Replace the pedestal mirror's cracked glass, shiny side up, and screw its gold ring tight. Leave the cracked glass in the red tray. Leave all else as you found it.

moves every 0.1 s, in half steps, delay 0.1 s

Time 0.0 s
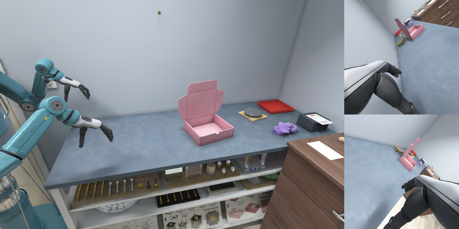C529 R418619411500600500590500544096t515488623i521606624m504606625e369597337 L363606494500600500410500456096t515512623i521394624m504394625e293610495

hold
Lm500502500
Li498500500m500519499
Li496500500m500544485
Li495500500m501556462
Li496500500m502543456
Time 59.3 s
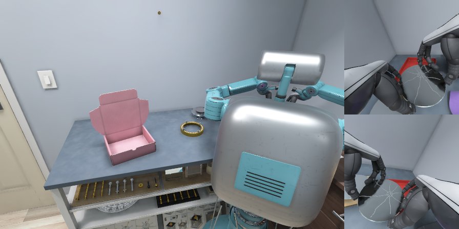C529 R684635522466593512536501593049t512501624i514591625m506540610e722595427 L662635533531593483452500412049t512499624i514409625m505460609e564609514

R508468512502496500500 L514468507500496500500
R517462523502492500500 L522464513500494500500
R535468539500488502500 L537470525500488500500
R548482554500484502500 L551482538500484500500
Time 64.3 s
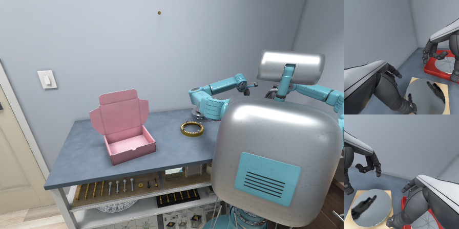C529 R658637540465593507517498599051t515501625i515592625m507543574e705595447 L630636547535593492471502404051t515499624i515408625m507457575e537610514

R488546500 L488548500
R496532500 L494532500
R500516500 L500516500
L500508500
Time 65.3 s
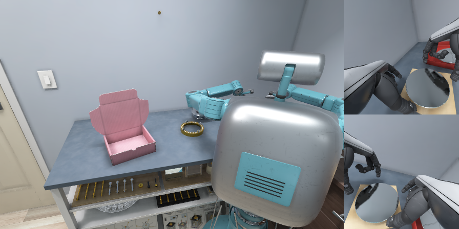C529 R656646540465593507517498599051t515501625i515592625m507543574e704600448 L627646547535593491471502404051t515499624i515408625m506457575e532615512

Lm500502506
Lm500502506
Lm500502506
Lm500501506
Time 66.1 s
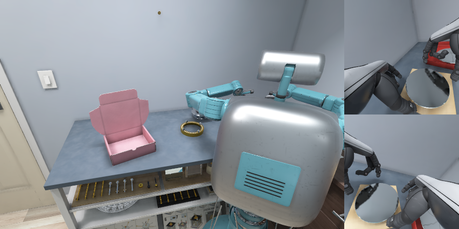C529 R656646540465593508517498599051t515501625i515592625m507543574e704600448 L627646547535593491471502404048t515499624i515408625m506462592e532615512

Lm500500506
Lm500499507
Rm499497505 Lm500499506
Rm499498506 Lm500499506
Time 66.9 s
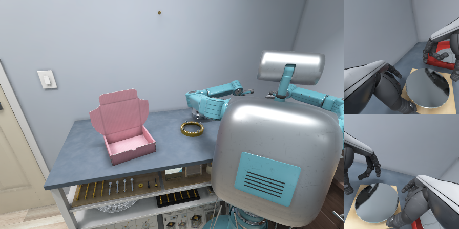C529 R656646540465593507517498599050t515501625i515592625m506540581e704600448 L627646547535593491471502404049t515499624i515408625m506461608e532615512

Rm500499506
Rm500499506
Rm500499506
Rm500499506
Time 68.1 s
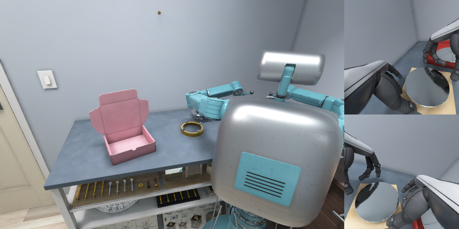C529 R656647540465593507517499599049t515501625i515592625m506539604e703602448 L627647547535593490471501404050t515499624i515408625m506460609e532616512

R494518502m500501502 L508518498
R488510504 L510512496
R486506501 L512506496
R490502502 L510502496
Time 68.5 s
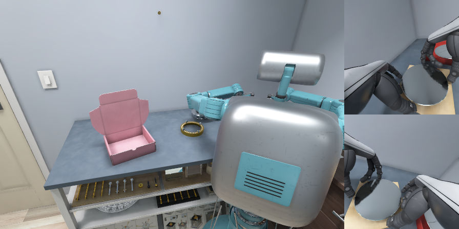C529 R655652541464593506518500598050t515501625i515592625m505540609e702603449 L629652547534593489471499404050t515499624i515408625m506460609e534618512

R490500502 L510498496
R490500502 L510498496
hold
Rt503501500 Lt503500500m499501501
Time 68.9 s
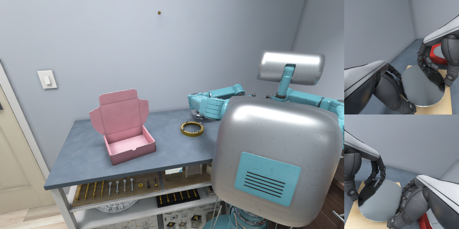C529 R653652541464593506518500598051t513500624i515593625m505540609e701603449 L630652546534594489471499404051t513499624i515407625m506460609e536618512

Rm501500501
hold
Rm501500502 L504500498
R494498500m500500501 L504498498
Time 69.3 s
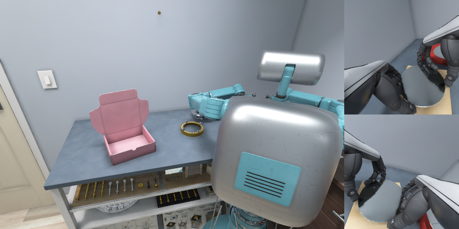C529 R653652541464593506518500598052t512500624i514593625m506540610e701603449 L631652546534594489471499404051t513500624i514407625m505461610e536618512

R494494500 L504492498
R494486500 L504484498
R494476500m499501499 L504476498498502498500
R498460498m499501498 L506462496
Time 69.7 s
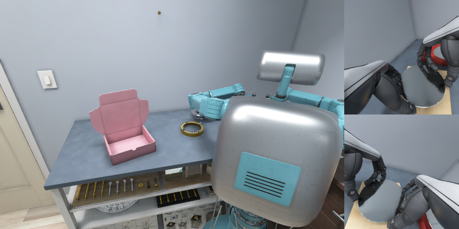C529 R653651541465593506518500598052t512500624i514593625m506540610e701602449 L631651546534594489471499404051t513500624i514407625m505461610e536617512

R502442496500502500500 L510444496500504500500
R515430485500510500500 L526430491500510500500e524462513
R533424469500518502500m500500501 L547424484500520500500
R552438456500526502500e548458458 L567436474500528500500m501498500
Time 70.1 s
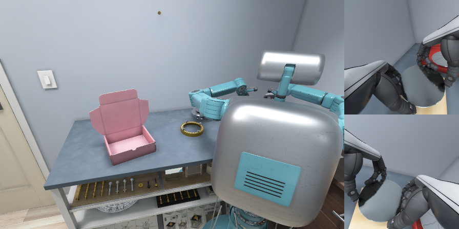C529 R654643540465593506519500598052t512499624i514593625m505540608e703597448 L632643546534593488469499405051t513500624i514407625m505461610e538612514

R562464446500532500500e550468452 L579464469500532500500m501497499
R558498448500532500500e546488452 L577498471500532498500m500496499
R546524460500526502500 L563526476500526498500
R529538473498516502500 L543536482500518498500m500499501
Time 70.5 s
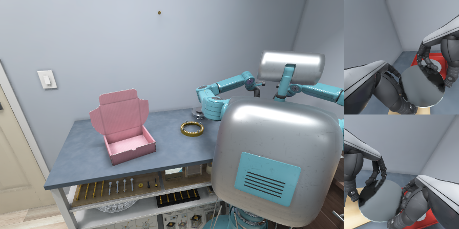C529 R667633530467593515541500591052t512499624i514594625m505540609e714591438 L647633540530594481449499414052t513501624i514407625m505459609e550608516

R512534488498508500500 L522534489m500501502
R502522496 L510524494
hold
hold
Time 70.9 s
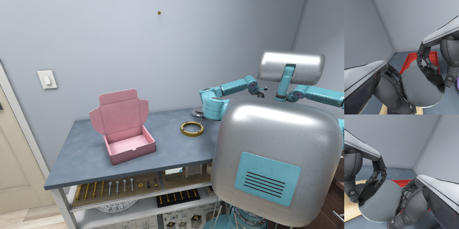C529 R671640526468593516548501588052t512499624i514594625m505540609e717594435 L652640538529593479442499418053t513501624i514407625m505459610e554612515

Rm501500501
hold
B500500501
Rm500499501 B500500506
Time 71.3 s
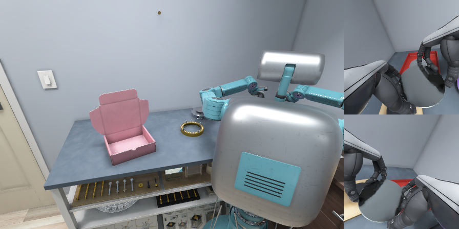C529 R672640526468593516548501588052t512499624i514594625m506540610e717594435 L652640538529593479442499418052t513501624i514407625m505459610e554612515

B500500517
B500500529
B500500540
B500500550
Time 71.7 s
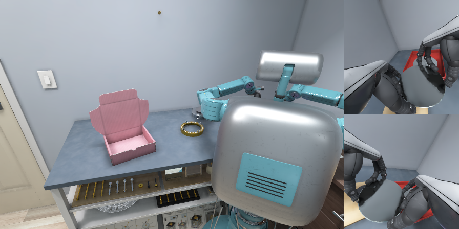C529 R665640530467593515543501590052t512499624i514594625m506539611e714594441 L645640541530593480446499416052t513501624i514407625m505459610e548612513

B500500559
B500500567
B500500572
B500500575
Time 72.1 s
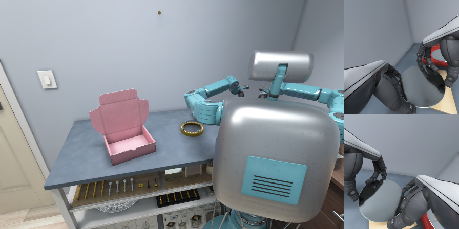C529 R639640540465593509527501596052t512499624i514594625m506539611e703594462 L618640548533593486462499408052t513501624i514407625m505459610e527612504

B500500576
B500500576
B500500574
B500500570
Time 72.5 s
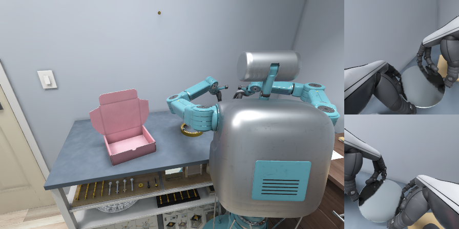C529 R603640548464593500504501600052t512499624i514594625m506539611e683594486 L580640550535593494484499401052t513501624i514407625m505459610e502612486

B500500563
B500500555
B500500546
B500500536
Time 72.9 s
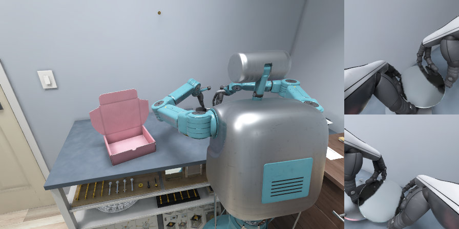C529 R575640547465594494487501599052t512499624i514594625m506539611e662594502 L552640546536593500502499400052t513501624i514407625m505459610e484612467

B500500524
B500500512
hold
hold
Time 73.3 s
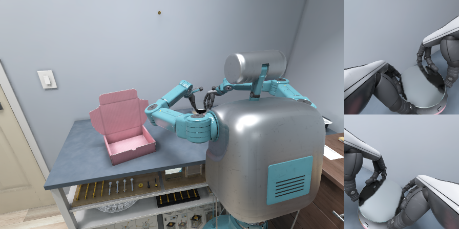C529 R559640545466594491477501597052t512499624i514594625m506539611e653594507 L536640541536593504512499401052t513501624i514407625m505459610e479612458

hold
hold
R496500498 L504500500
R498506498 L506506500
R500512498 L508512498
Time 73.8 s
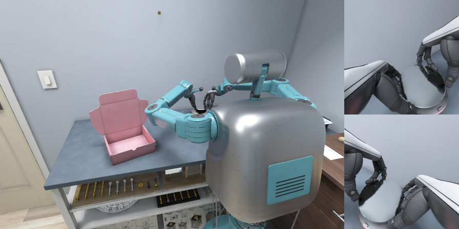C529 R559640545466593491477501597052t512499624i514594625m506539611e653594507 L537640541535593503512499401052t513501624i515407625m505459610e479612458

R502516498 L510518498
R502518498 L510518500
R500520498500500502500 L508520500500502500500
R498520500 L504520500
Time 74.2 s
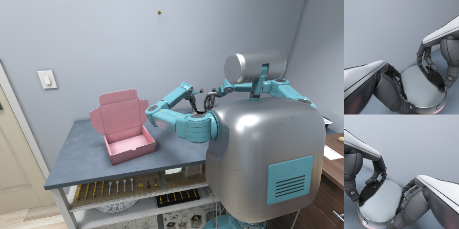C529 R560643545466593491477501597052t512499624i514594625m506539611e654596507 L537643541536593503512499401052t513501624i515407625m505459610e479614458

R496518500 L504520500
R496514498 L504516500
R496508498 L504510498
hold
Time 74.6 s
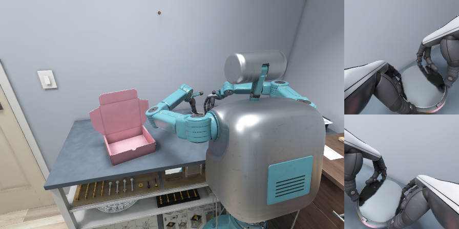C529 R560647545465593491477501597052t512499624i514594625m506539611e654598507 L537647541535594503511499401052t513501624i515407625m505459610e479616457

Lm501502499
hold
Lm501503499
R498500500t502501500m500501500 L502500500t501499500i500501500m500501500
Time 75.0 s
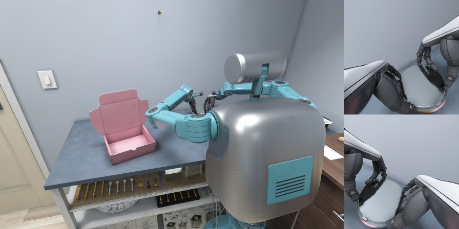C529 R560648545465593491477501597052t512499624i514594625m506538610e654599507 L537647541535594503511499401052t513501624i514407625m506461609e479616457

R502500500t499500500i500499500m500501500 L500500500t501500500i500501500m499498501
R504500500t500499500i500501500m500500501 L498500498t500501500i500499500m499498501
R504500500t500498500i500502500m500500501 L496500498t500502500i500498500
R504500500 Lt500502500
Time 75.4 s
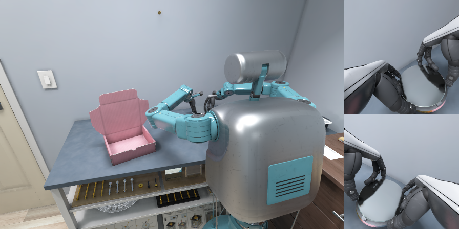C529 R560648545465593491477501597052t512499624i514594625m506539610e655599507 L537647541536593503511499401051t513501624i514407625m505461609e479616457

R502500502t501500500i500502500m500499497 L496500502m500501496
Rt502501500i501500500m501498480 Lt501500500m501502483
R500500504m501501473 L498500504t502499500i501500500m501500475
R500500504t502501501i501499501m500503476 Lt502499501m501499478
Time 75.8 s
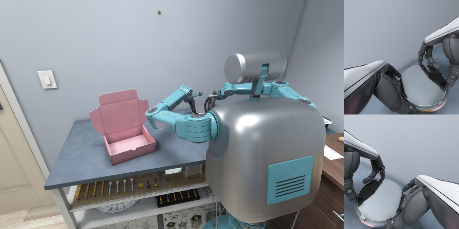C529 R561648545465593491477501597054t512498624i514596625m506538609e655599507 L537647541536593503511499401054t513503624i514405625m505461607e479616457

Rm499505485 L500500502t501499501m501497485
R502498502m499502494 L498500502i500501500m500496490
R506496502i500499500m500502496 L494496500t500499500
R508488502m500501498 L492488498m500498496
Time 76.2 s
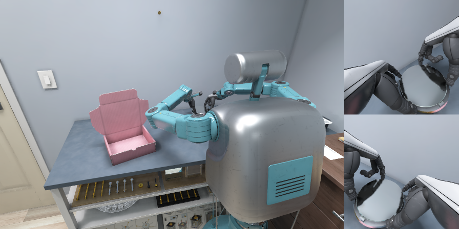C529 R561648546465593491477501597054t514499625i515595626m506541579e655599507 L536648541536593503511499401054t515502624i515405625m506459579e479616457

R506478500m500502497 L496478498m500499498
R502474500 L498474500
R500476500m500501498 L500476500
R500484500m500501499 L500484500
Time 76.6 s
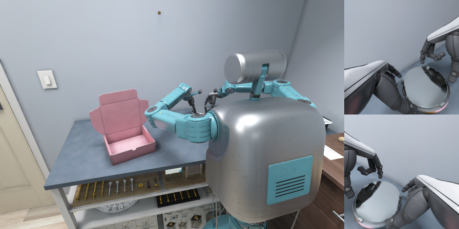C529 R562644546465593491477501597054t514499625i515594625m506543576e656597507 L535644541536593503511499401054t515501624i515406625m506457575e478614457

L500492500
R500498500
hold
hold
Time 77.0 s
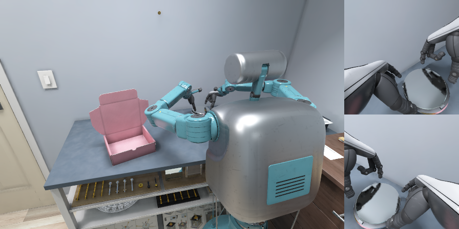C529 R562642546465593491477501597055t514499625i515594625m506543575e656596507 L535641541536593503511499401054t515501624i515406625m506457575e478613457

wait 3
R496496490e500490500 L496496492
R495490480500502500500 L491490482
R489488460502506500500 L479488463500502500500
R484492441502508500500 L472492447500504500500
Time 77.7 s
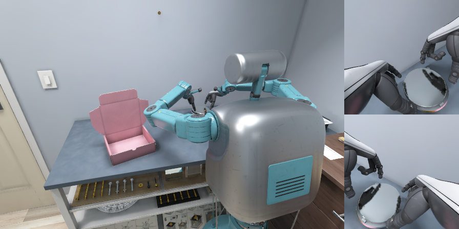C529 R562641544465593491477501597055t514499625i515594625m506543575e656595507 L534641539536593503511499401054t515501624i515406625m506457575e477613456

R477494421500510500500 L461496428500504500500e442498440
R471498407500512500500 L453498414500506500500
R470500395502514500500e452492506 L448500404500506500500
R468506391502514498500e434494506 L448504400500506500500
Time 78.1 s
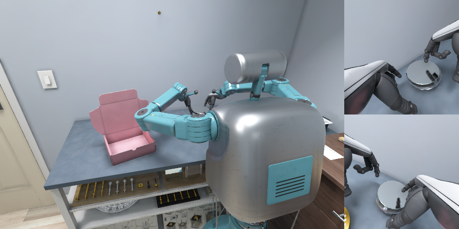C529 R558639531464593494483500599055t514499625i515594625m506543575e652594507 L528639528535593503509500400054t515501624i515406625m506457575e466613444

R468510393500514498500e426500505 L448510402500508498500
R470516399500514500500e420506501 L451516410500508498500
R475520415500512500500e426510497 L459520424500506500500
R480522433500508500500e434512494 L468522441
